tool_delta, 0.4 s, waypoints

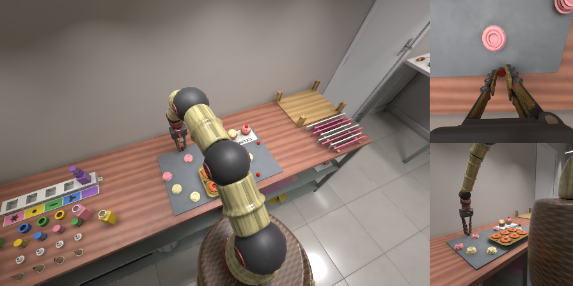R -201 999 706, 0 100 0, -92 0 -39, 21. Camera 1044, 0 81 59, 100 0 0

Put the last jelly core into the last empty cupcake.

R502500497500500500499
